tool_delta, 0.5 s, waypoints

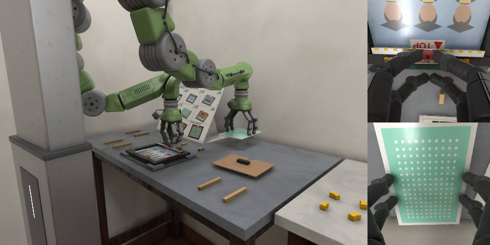R 249 247 1046, 0 100 0, -70 0 71, 94, tips 18 -55 147, 18 55 147, -18 54 147, -18 -57 146. L -56 275 971, 0 100 0, -66 0 75, 10, tips 18 11 146, 18 -15 147, -18 -6 145, -18 9 145. Base. Camera 1167, 0 19 98, 100 2 0

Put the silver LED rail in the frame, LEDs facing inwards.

R500500499500500500485t500533497i500450491m500450491r500552492 L500500510500500500501t500501500i500499500m500499499r500501500 B500500500
